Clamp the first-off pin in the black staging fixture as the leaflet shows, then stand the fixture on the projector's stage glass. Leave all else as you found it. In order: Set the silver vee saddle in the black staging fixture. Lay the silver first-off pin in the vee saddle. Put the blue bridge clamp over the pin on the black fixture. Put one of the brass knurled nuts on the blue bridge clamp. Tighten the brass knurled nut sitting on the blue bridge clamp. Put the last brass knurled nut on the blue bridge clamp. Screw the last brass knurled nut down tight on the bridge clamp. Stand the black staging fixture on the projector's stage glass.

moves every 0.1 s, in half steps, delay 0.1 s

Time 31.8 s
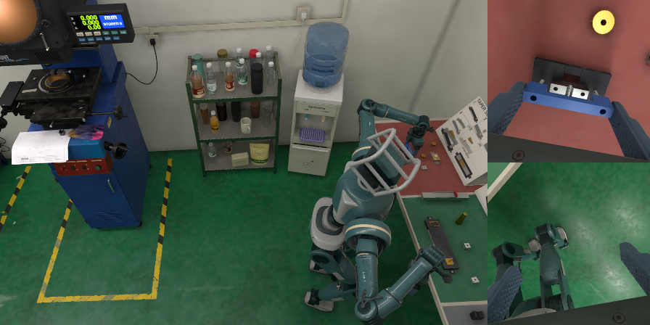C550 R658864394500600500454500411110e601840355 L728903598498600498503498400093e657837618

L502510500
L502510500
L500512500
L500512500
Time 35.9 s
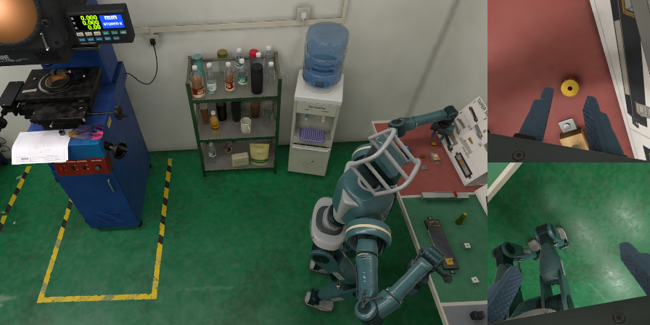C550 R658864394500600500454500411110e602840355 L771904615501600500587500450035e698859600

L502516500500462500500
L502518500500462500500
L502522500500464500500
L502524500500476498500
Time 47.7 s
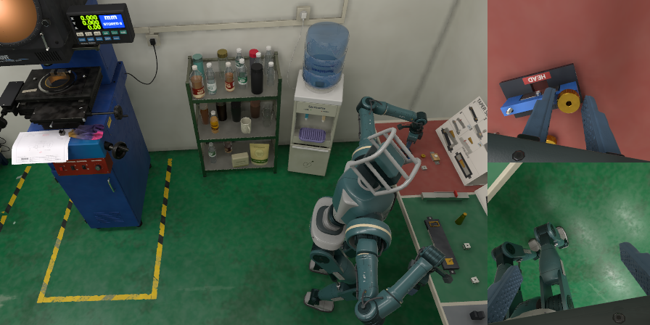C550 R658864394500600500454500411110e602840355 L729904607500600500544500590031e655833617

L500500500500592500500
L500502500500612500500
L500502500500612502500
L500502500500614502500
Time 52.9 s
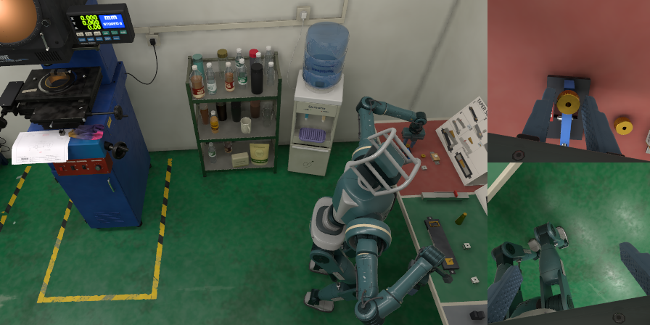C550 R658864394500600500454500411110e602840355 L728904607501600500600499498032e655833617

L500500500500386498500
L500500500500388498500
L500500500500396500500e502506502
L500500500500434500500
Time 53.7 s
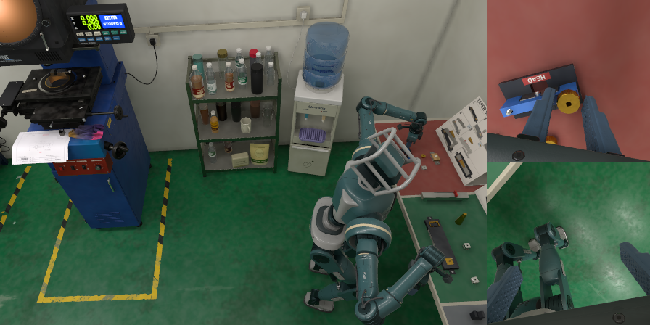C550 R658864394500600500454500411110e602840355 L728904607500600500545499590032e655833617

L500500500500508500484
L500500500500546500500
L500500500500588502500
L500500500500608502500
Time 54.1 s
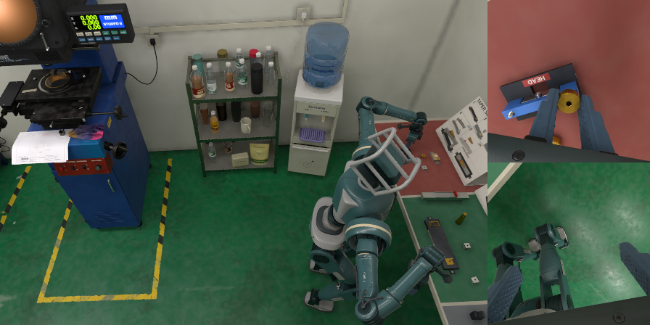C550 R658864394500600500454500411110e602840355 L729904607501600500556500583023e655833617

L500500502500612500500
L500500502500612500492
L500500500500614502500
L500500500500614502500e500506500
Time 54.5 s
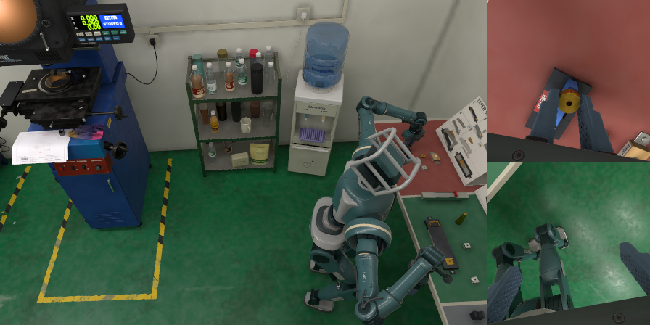C550 R658864394500600500454500411110e602840355 L728904607501600500599499517022e655833617

L500500500500612502500
L500500500500612502500
L500500500500614502500
L500502500500614500500
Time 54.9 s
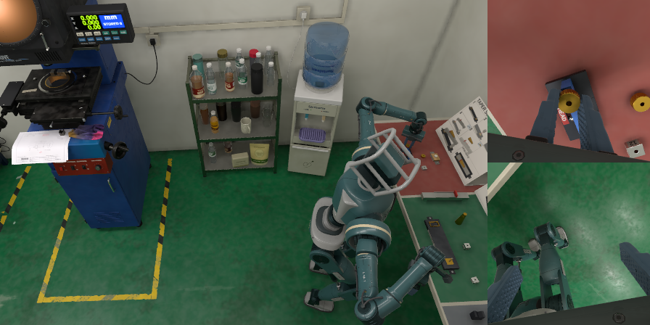C550 R658864394500600500454500411110e601840355 L728904607500600500579500439022e655834617

L500502500500614502500e500508502
L500502500500612502500
L500500500500612502500
L500500498500612502500
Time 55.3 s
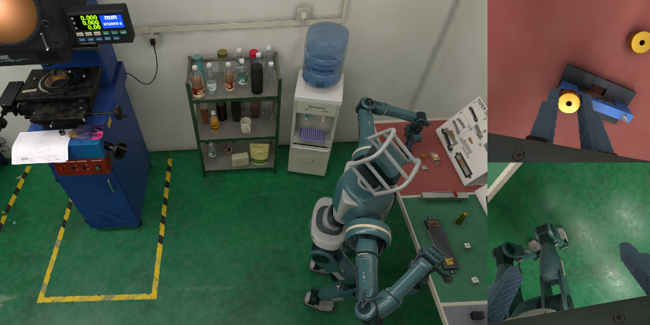C550 R658863394500600500454500411110e602840355 L728904607500600499508499400022e654835618

L500500498500614502500
L500500498500614502500e500510502
L500500498498614502500
L502500498498614502500
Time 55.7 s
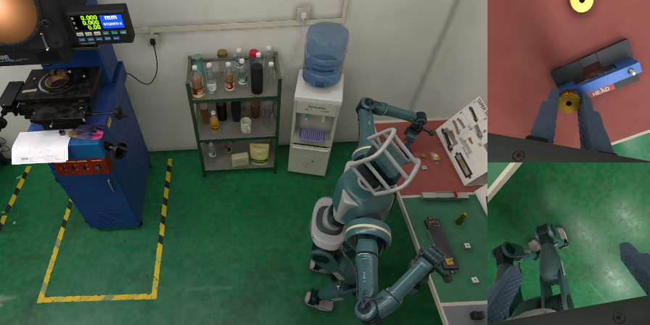C550 R658864394500600500454500411110e602840355 L728904607500600500432500427022e654836618

L500500498498612500500
L500502498498612500500
L500502498498614502500
L500500498500614502500
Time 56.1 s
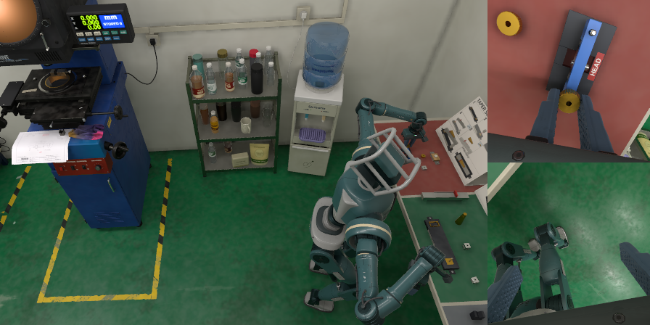C550 R658864394500600500454500411110e602840355 L728904607500600500400500500022e654836618

L500500498500612502500
L500502500500612502500e500510502
L500502500500614502500
L500502500500614502500
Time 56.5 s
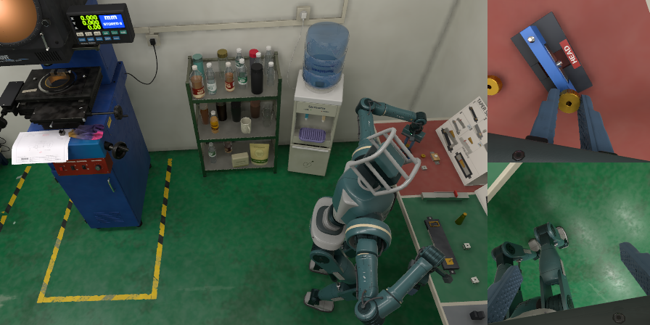C550 R658864394500600500454500411110e602840355 L728904607501600500433500574022e654836618

L500502500500596502510
L500500500502520502509
L500500500502438502500
L500500500500396500500
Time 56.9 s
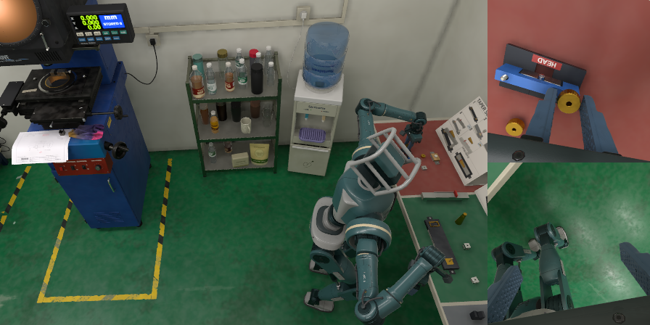C550 R658864394500600500454500411110e602840355 L729904607500600500482500598031e654837618

L500500500500388500500
L500500502500388500500e500502500
L500500500500388500500
L500500500502388498500
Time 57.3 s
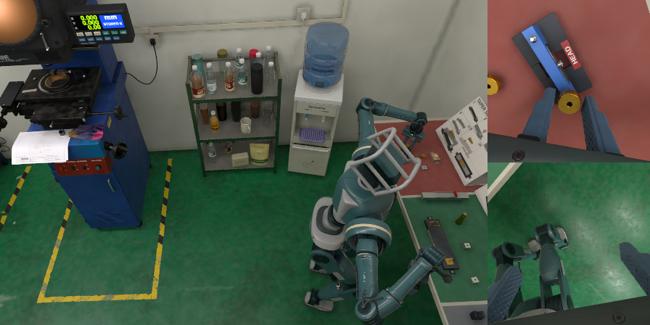C550 R658864394500600500454500411110e602840355 L729904607499600500418500557031e655836618

L500498500502388498500
L500500500500388500500
L500500500500388500500e500502500
L500500500500386498500
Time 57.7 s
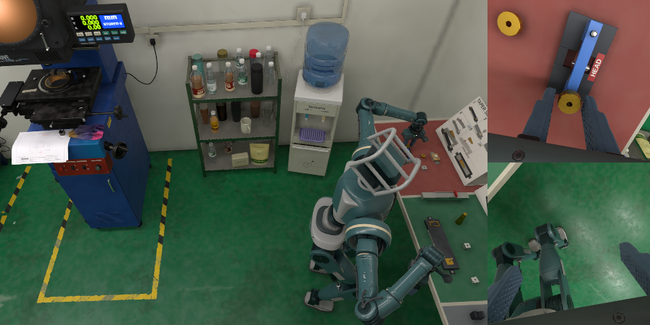C550 R658864394500600500454500411110e602840355 L728904607500600500402500478031e655835618

L500500500500386498500
L500500500500388500500
L500500500502388500500e500500500
L500500500502386500500
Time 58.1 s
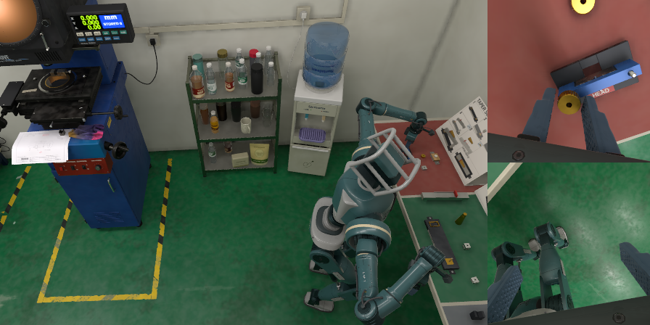C550 R658864394500600500454500411110e601840355 L728904607500600499450499413031e655835618

L500500500500388498500
L500500500500388498500
L500500500500386500500e498500500
L500500500500388500500
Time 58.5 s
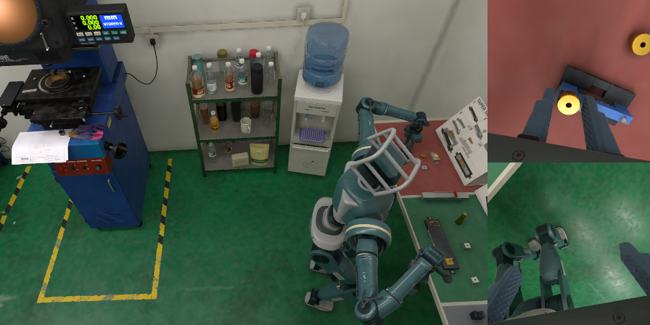C550 R658864394500600500454500411110e601840355 L728904607500600499531499405031e655834617

L500500500502388500500
L500500500502388500500
L500500500500388498500
L500500500500386498500e500500500
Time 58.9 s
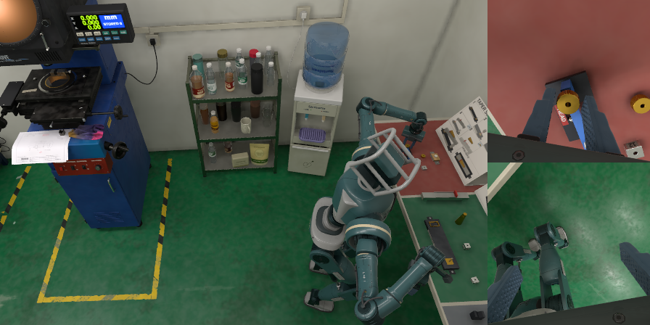C550 R658864394500600500454500411110e601840355 L728904607500600500591500458031e655834617

L500500500500386500500
L500500500500388500500
L500500500500388500500
L500498500502386498500e500500500
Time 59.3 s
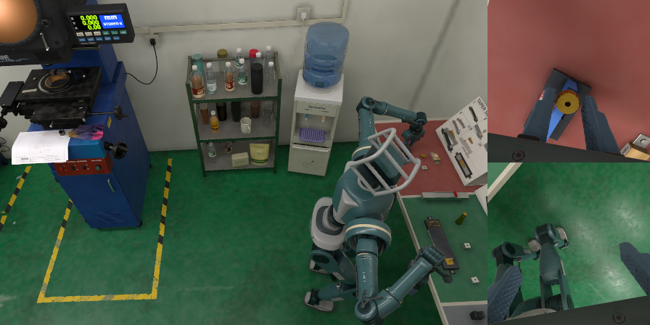C550 R658864394500600500454500411110e601840355 L728904607500600500592500538031e655833617

L500500500502396500500
L500500500500434500500
L500500500500474500500
hold
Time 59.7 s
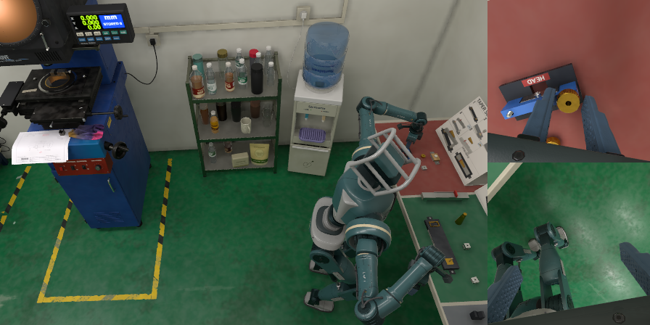C550 R658864394500600500454500411110e601840355 L729904607500600500547500588031e655833617

hold
L500500500500546500485
L500502500498592500500
L500502500498612502500
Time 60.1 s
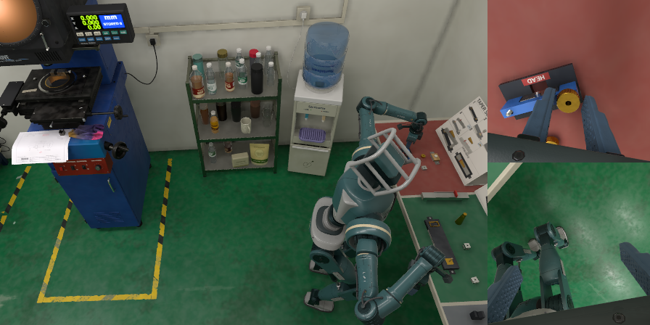C550 R658864394500600500454500411110e602840355 L729904607500600501555499584027e655833617

L500500502500612502500
L500500500500614500500e498510502
L500502500500614500492
L500500500500614500500
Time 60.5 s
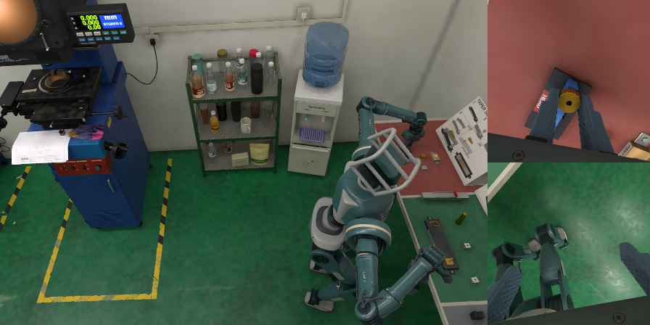C550 R658864394500600500454500411110e602840355 L728904607500600500599500516023e655834617

L500500500500612502500
L500500500500612502500
L500502500500612502500
L500502500500614502500
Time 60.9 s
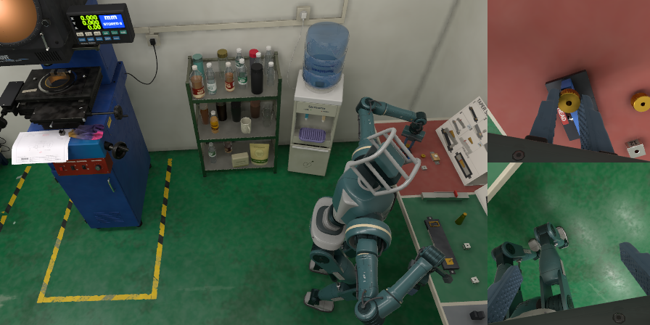C550 R658864394500600500454500411110e602840355 L728904607500600500579499439023e654834618

L502502500500614502500
L502502500500614502500e500510502
L500502500500614500500
L500502498500612500500
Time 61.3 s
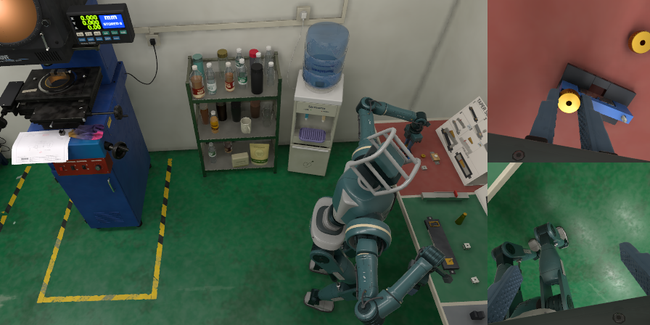C550 R658864394500600500454500411110e602840355 L728904607500600500508500400023e655835618

L500500498500612502500
L500500498500612502500
L500502498500614502500
L499502496498614502500
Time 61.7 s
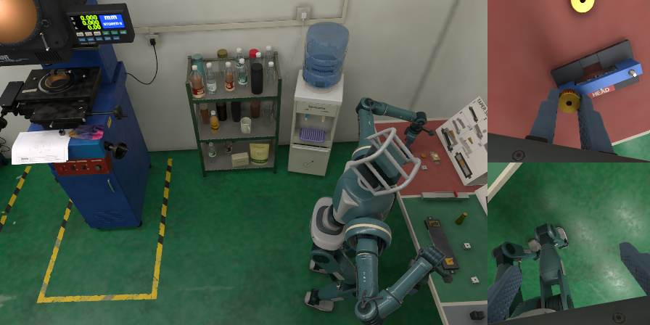C550 R658864394500600500454500411110e602840355 L728904607500600500432500426023e655835618

L499502496498614502500e500512502
L499502496498612502500
L500502498498612502500
L500502498500612502500
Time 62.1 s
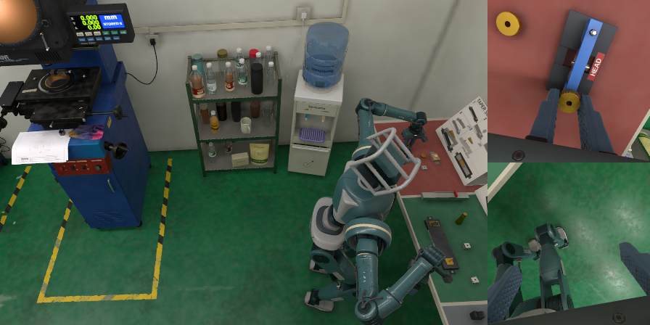C550 R658864394500600500454500411110e602840355 L729904607500600500400500501022e654836618

L498502498500612502500
L498502498501612504500
L498502498501614504500
L500502498500614502500
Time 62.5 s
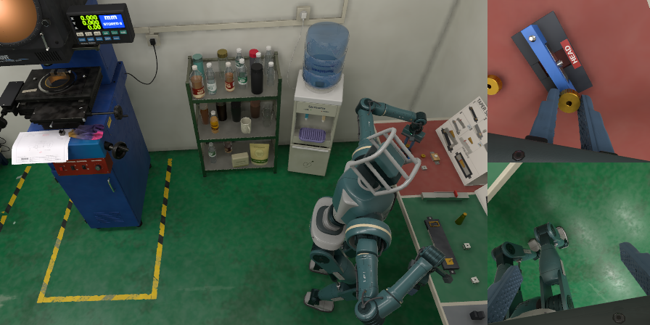C550 R658864394500600500454500411110e602840355 L729904607501600500433500574023e654836618

L500500500500598502510
L498500500500522502509e502506500
L500500500500440502500
L500500500500400500500
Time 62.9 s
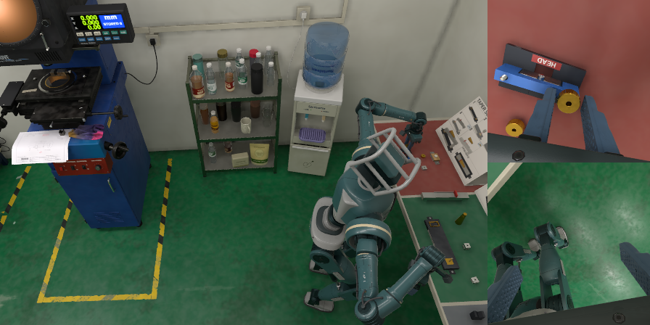C550 R658864394500600500454500411110e602840355 L728904607500600500483500599032e654836618

L500500500502392500500
L500500500502392500500
L500500500500392498500e500506502
L500500500500392498500
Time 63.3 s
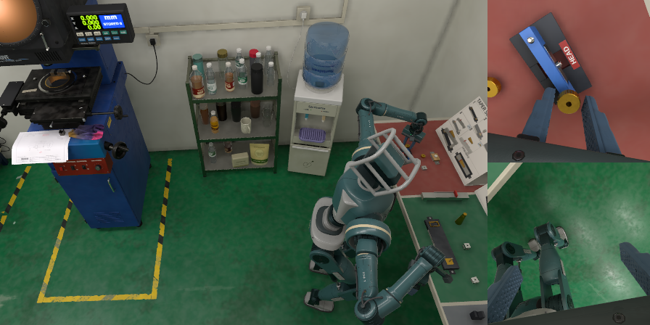C550 R658864394500600500454500411110e601840355 L728904607499600501420499560031e655836618

L500500500500392498500
L500502500500392500500
L500500500502390500500
L500500500502392500500
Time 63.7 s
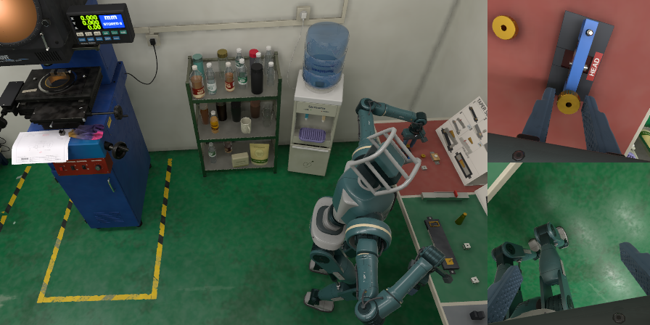C550 R658864394500600500454500411110e602840355 L728904607500600500401499484031e655836618

L500498500500392498500
L500498500500392498500
L500500500500390500500
L500500500500392500500e500504500
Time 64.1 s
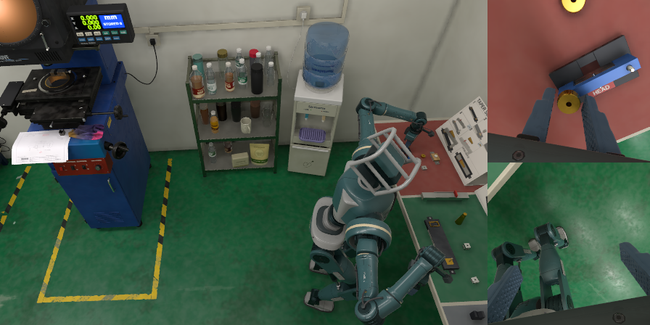C550 R658864394500600500454500411110e602840355 L728904607500600500442499418031e655835618

L500500500502392498500
L500500500502392498500
L500500500500392500500
L500500500500392500500
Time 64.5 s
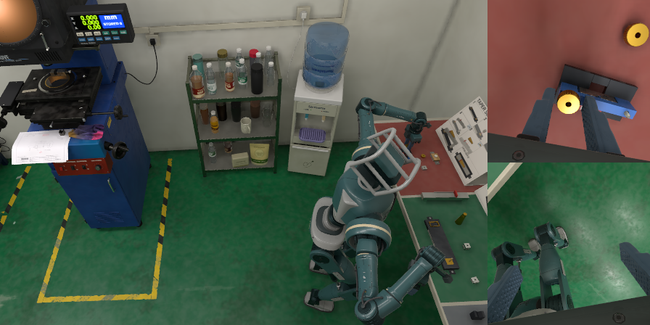C550 R658864394500600500454500411110e602840355 L728904607500600500518500402031e654835618

L502500500500392500500
L500500500500392498500e500502500
L500500500502392498500
L500500500502392500500
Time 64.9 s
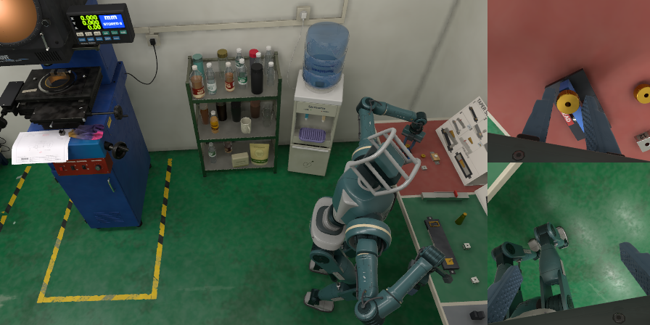C550 R658864394500600500454500411110e602840355 L728904607500600499583499444031e655834617

L500500500500400500500
L500500500500434500500
hold
hold
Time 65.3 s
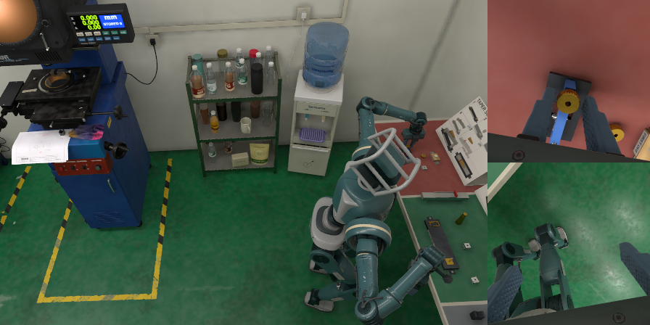C550 R658864394500600500454500411110e602840355 L728904607500600500600500507031e655834617

hold
L500500500500540500478
L500500500498580500500
L500502500498596500500
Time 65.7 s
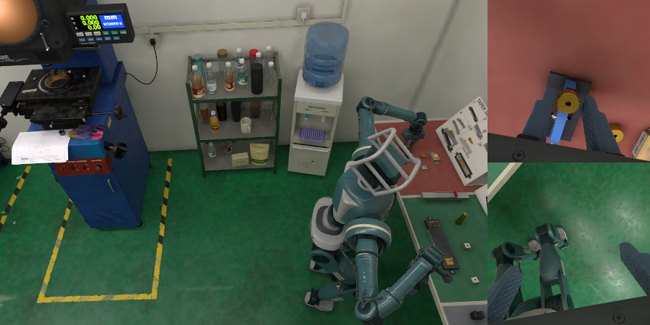C550 R658864394500600500454500411110e602840355 L728904607500600500600500498031e655834617

L500504500500598500500e500510502
L500506500500598500500
L500508500500598500500
L500510500500596502500
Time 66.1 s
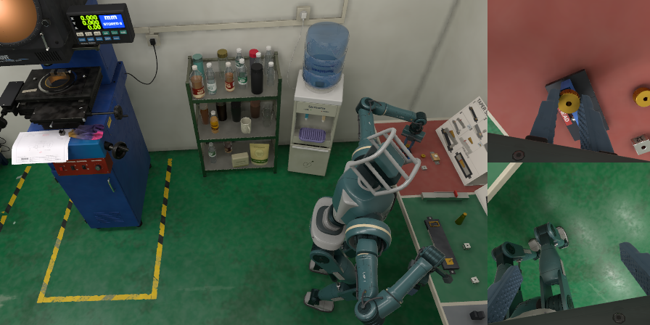C550 R658864394500600500454500411110e602840355 L728904607500600500574499433022e654835618

L500512500500596502500
L500514500500598502500
L500514500500598502500
L500516500500598502500
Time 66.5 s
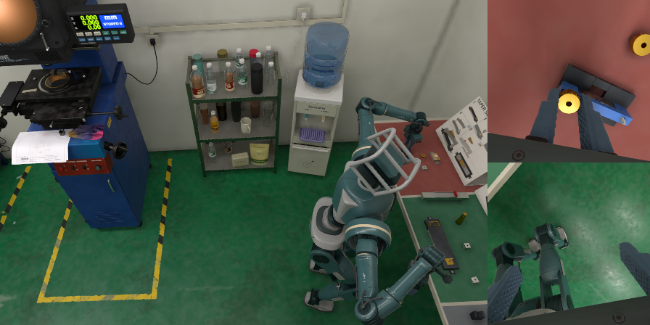C550 R658864394501600500454500411110e602840355 L728904607501600500513500401022e655835618

L500516500500598502500
L500516500500598502500e504512501
L500516500500596502500
L500516500500580502500
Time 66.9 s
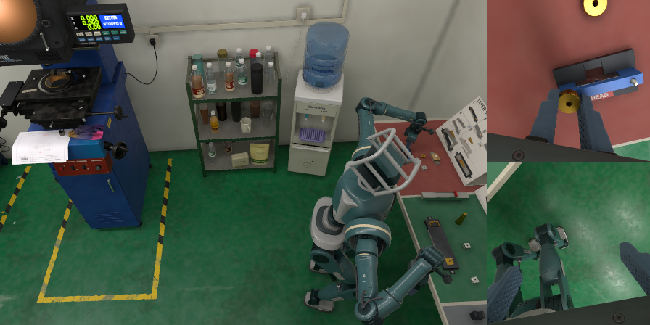C550 R658864393501600500454500411110e602840355 L728904607501600500444500417022e654835618

L500516500500562502500
L500516500500554502500
L500516500500552502500
L500516500500552502500
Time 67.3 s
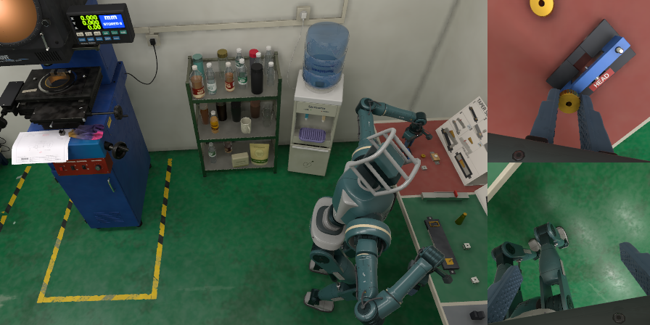C550 R658864393501600500454500411110e602840355 L728904607501600500411501454022e654836618

L500516498500552502500
L500516498498552502500
L500516498498552502500
L500516500500552502500
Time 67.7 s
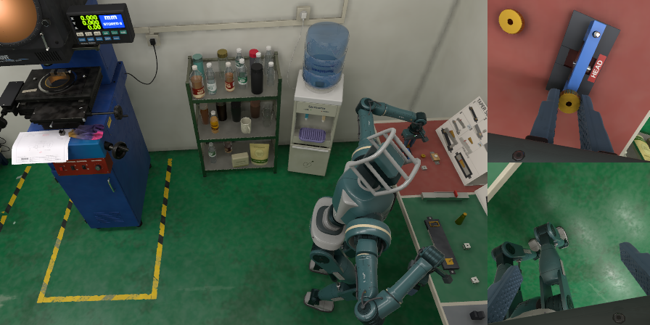C550 R658864394501600500454500411110e602840355 L728904607501600500400501491022e655836618

L500516500500552502500
L500516500500552502500
L500516500500552502500
L500516500500554502500e502512502
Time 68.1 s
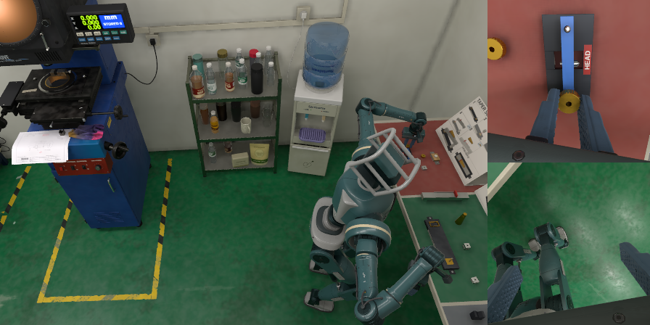C550 R658864393501600500454500411110e602840355 L728904607501600500404501528022e655835618

L500516500501554504500e504510501
L500516500501552504500e504508501
L500516500501550504500e504502499
L500516500500540502500e504502499
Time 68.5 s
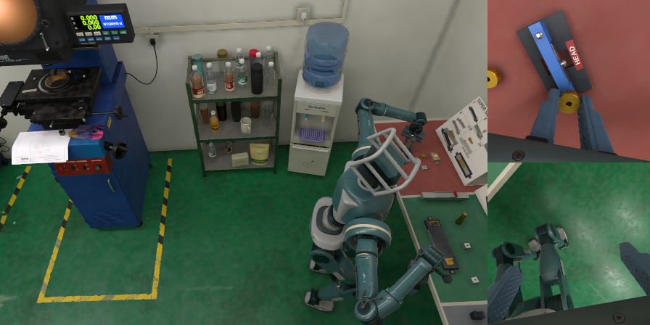C550 R658864393501600500454500411110e602840355 L729904607501600500421500562022e654837618

L498516500500528502500
L502502502500488500500
hold
hold
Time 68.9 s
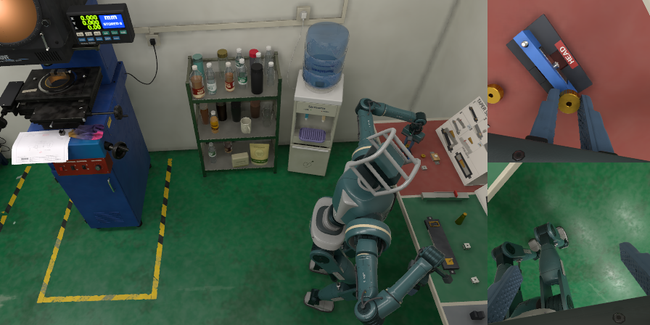C550 R658864394500600500454500411110e602840355 L729904607501600500431501572022e654836618

hold
hold
L500494500
L500488500500500500511
L500486500
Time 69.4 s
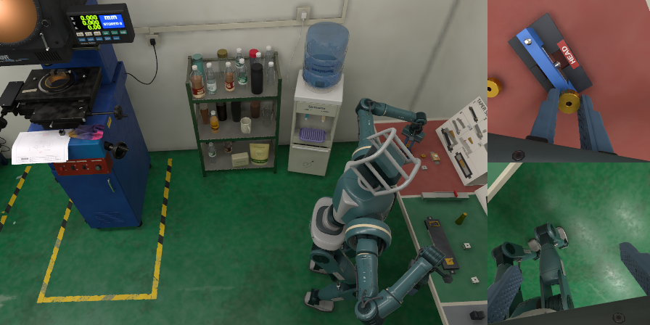C550 R658864394500600500454500411110e601840355 L729904607501600501428500569022e654836618

hold
L500500500
L500500500
L500488500
L504474497500498500507
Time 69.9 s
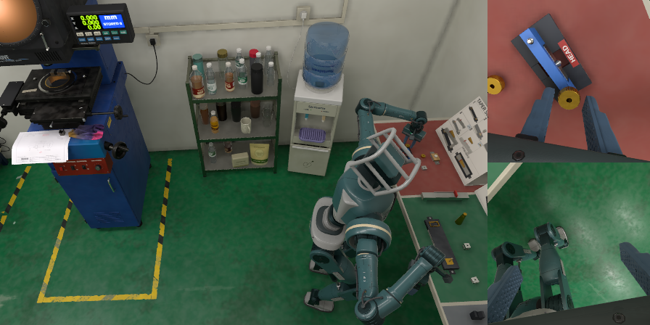C550 R658864394500600500454500411110e602840355 L729902607501600500428500569033e654836618

L517460489500490500500
L532456481500482500500
L550468470500474500500
L563490462500472500500
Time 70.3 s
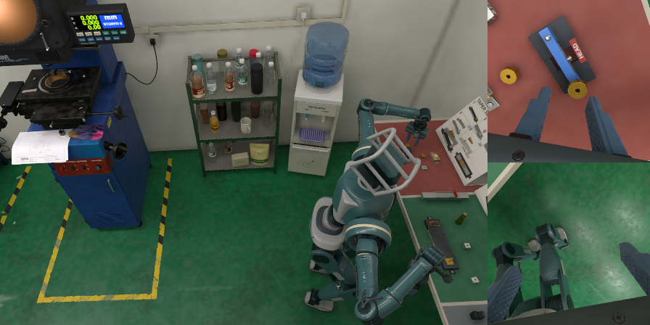C550 R658864394500600500454500411110e602840355 L732895605501600500423501564040e657838618

L565510460500470500500
L558520465502472500500
L541530474502476500500
L526536484500474498500
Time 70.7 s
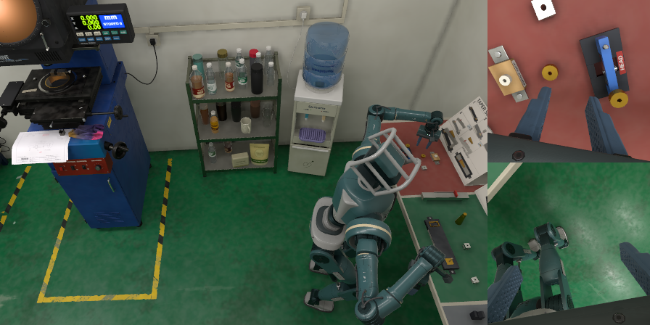C550 R658864394500600500454500411110e602840355 L745895597500600500411500546040e671848615

L511526494500442498500
L502510500500408498500
L500500500500392498500
L500500500500388498500
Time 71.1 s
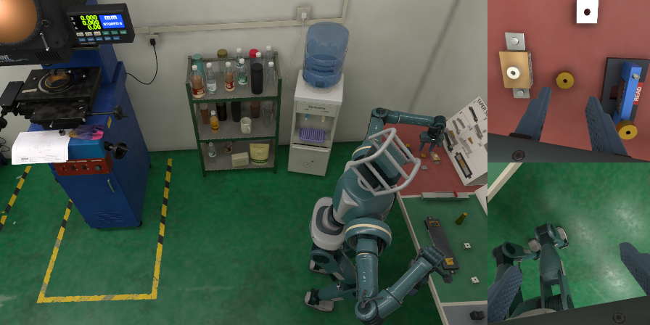C550 R658864394500600500454500411110e602840355 L748901595500600501400500506040e675850614

L500500500500386498500
L500500500500386500500
L500500500500386500500
L500500500502394500500
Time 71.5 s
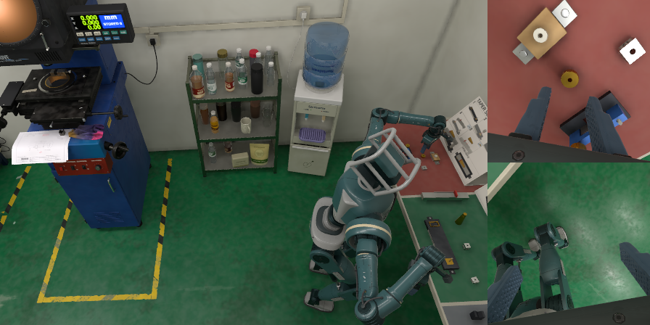C550 R658864394500600500454500411110e602840355 L748900595500600500428500430040e675851614

L500500500502432500500
hold
hold
hold
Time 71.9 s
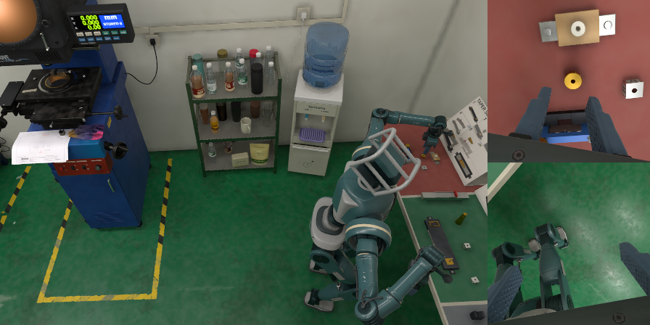C550 R658864394500600500454500411110e602840355 L748900595499600501471500404040e676851614

L503530493498500498495
L507556491
L505556493
L504540497
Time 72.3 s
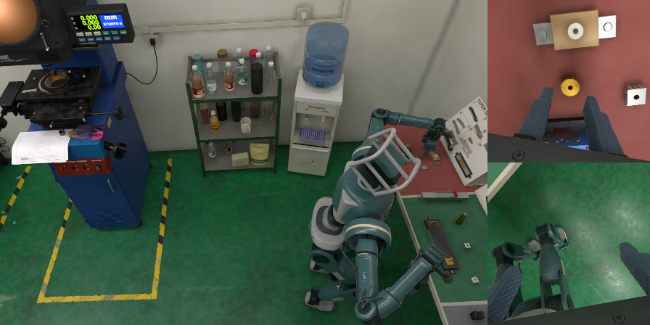C550 R658864394500600500454500411110e602840355 L749906594500600500471500404035e676852614

L500524498500500498500
L500514498
L500506500
hold
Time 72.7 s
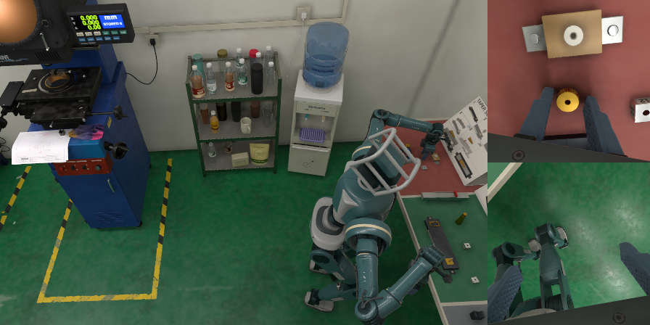C550 R658864394500600500454500411110e602840355 L749912593500600500471500404035e676853614

hold
L500500500500500500481
L500502500
hold
